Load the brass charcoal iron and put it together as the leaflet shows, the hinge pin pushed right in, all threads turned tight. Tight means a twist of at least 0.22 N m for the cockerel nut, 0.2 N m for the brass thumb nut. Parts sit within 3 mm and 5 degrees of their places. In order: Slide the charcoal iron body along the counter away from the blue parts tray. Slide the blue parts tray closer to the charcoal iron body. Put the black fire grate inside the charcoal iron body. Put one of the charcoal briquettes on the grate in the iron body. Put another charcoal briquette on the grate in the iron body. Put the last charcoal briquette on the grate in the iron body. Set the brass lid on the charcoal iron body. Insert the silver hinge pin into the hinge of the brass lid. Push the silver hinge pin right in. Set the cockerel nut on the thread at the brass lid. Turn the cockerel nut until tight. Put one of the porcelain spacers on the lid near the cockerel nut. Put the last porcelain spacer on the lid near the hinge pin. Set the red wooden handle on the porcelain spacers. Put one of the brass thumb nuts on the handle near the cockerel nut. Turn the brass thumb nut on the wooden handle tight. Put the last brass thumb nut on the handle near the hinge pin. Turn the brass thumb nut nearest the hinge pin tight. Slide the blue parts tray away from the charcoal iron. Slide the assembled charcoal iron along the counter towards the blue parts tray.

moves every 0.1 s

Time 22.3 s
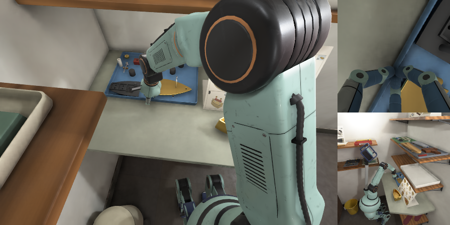C559 R476644354483597514514488598002t500493644i506508646m494507646e525527289 E493559

R496500468i491491494m509491494
R496500467m508492494
R496500468t500505498
R496500468t500504498
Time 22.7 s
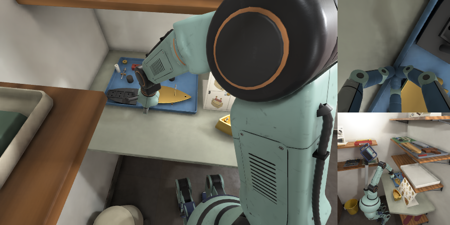C559 R474644343483597515514488598002t500493644i506508646m494508646e526523284 E493559

R496500468i492491494m507492495
R497500467
R496501467499500500500i493491495m506492496
R496500467t500503499
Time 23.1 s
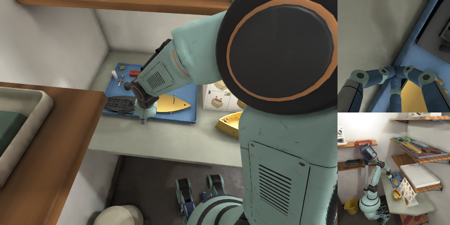C559 R473644329483597515514488598002t500493645i506508646m494508646e526519278 E493559

R496500467i493492495
R497501467
R497501467t500502498i494492495m505493496
R496501468t500501499i495492496m504493497
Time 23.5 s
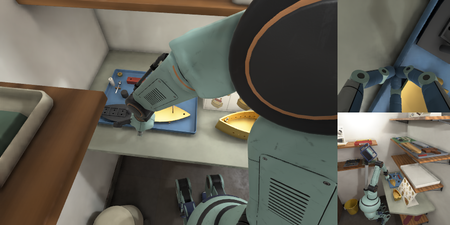C559 R471644316483597515514488598002t500493645i506508646m494508646e527516273 E493559

R496501468i496492496m503493497
R496501468t500502499i495492496m504493496
R497501468t500503499i493491495m506492496
R497501470t500503498m506491495
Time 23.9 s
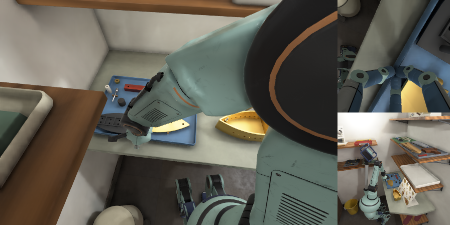C559 R470644304483597515514488598003t500493645i506508646m494508646e528514269 E493559

R498501474t500504498i492490494m507491495
R498501479
R499500487t500502499i496495497m503496498
R499501493t500500501i500501500m500500501
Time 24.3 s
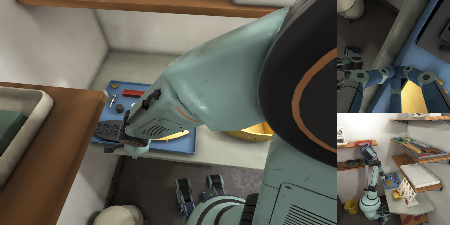C559 R469644296483597515514488598002t500493644i506508646m494508646e528513266 E493559

R500501496t500498500i502501500m498501500
Rt500495500i504501500m496501500
Rt500488500i511503499m489502499
Rt500487502i514503500m486503500
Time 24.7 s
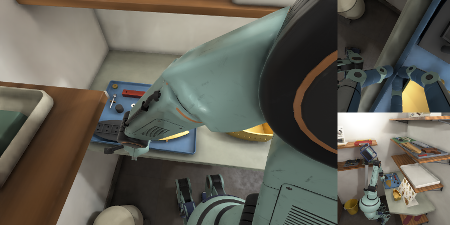C559 R469644296483598514514488598010t500490645i508512646m492512646e528513266 E493559

Ri514503500m486503500
Rt500494501i512500500m488501500
Ri505498500m495499500
Ri499497500m501498500
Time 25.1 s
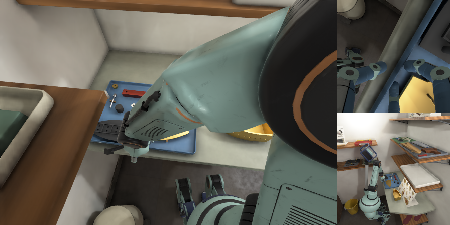C559 R469644295483598514514488598036t500478646i524514646m476514646e528513266 E493559

hold
Ri496497501m504498501
Ri496497500
Ri496497500m503498500
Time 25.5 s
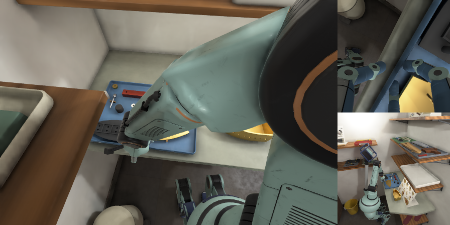C559 R469644295483598514514488598033t500477646i522513647m478513647e528513266 E493559

hold
R500494499i497497499m502498499
R500484499i497497499
R500479501498503500500t500498501i500498499m500499500
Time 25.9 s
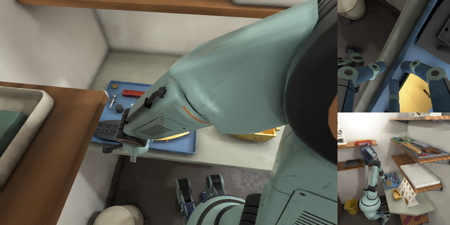C559 R469639295483598514514488598028t500477646i518510647m481511647e530512265 E493559

R499479504496509500500i502501500m499500500
R497483510494517501500i503502500m498501500
R495486515492525501500t500499500
R494489519492530502500
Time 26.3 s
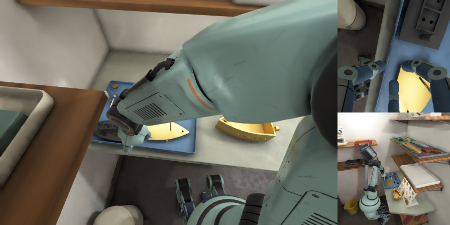C559 R468633299485598509538497593032t500476647i521511647m479512647e533511264 E493559

R492492519494531503500i501501500
R490493518495531503500
R488493516495532504500
R486494514496532505500
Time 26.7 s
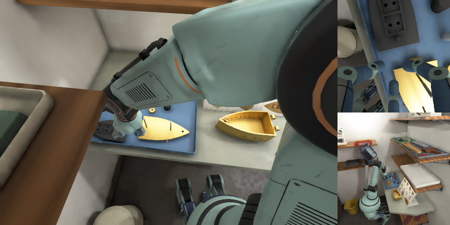C559 R463629307484598508577507564034t500475647i522512647m479512647e531512267 E493559

R485495512496531507500
R484496510494529510500
R484498509492529514500
R486500507491526515500
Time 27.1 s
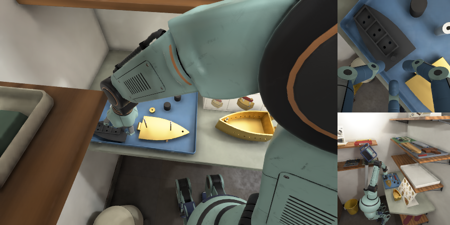C559 R456628312474596508595524521034t500475647i522512647m479512647e529513269 E493559

R489502505491522515500
R492504505492518513500
R495504504494512509500
R498503502496506505500
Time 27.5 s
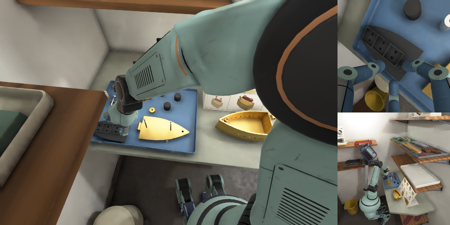C559 R451629314458590506590543490034t500475647i522512647m479512647e530514270 E493559

hold
hold
R500500499500500500500
hold
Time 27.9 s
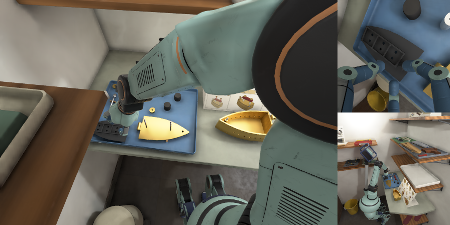C559 R452629314457590505589543489034t500475647i522512647m479512647e530514271 E493559

R500505500
R502514502
R502520502
R501520501
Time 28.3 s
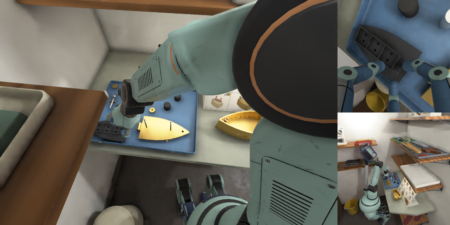C559 R452634314457590505589543489034t500475647i522512647m479512647e527516273 E493559

R501515500
R501508500
hold
hold
Rt500506500i495498500m504498500
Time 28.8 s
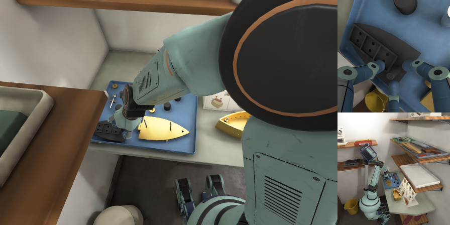C559 R452639314457590505589543489034t500475647i522512647m479512647e526518275 E493559

hold
Ri495497500m504498500
Rt500506500i495497500m504497500
Rt500505500i495497500m504497500
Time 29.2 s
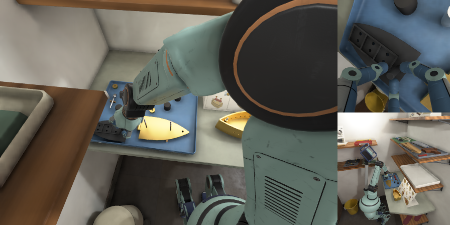C559 R452638314457590505589543489023t500482647i517510647m483510647e526518275 E493559

Rt500505500i495497500m504497500
Rt500506500i495497500m505498500
Rt500501500i495497500m505498500
Ri495497500m505498500
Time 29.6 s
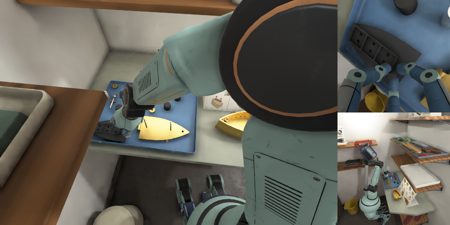C559 R452638314457590505589543489013t500486647i512507647m487508647e526518275 E493559

Rt500503499i498499499m502499499
Rt500513494i488493492m512493492
Rt500523488i477487482m523487483
Rt500527482i470483474m530483475
Rt500523485i474485479m527484479
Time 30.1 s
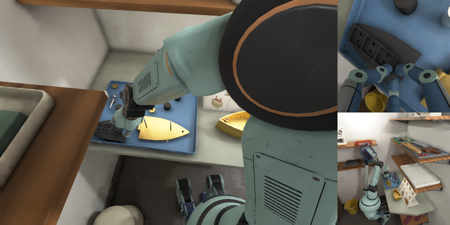C559 R452639314457590505589543489008t500489647i509505646m489507646e526518275 E493559

Rt500518490i480488486m521487486
hold
hold
Rm522488485
hold
R499498499
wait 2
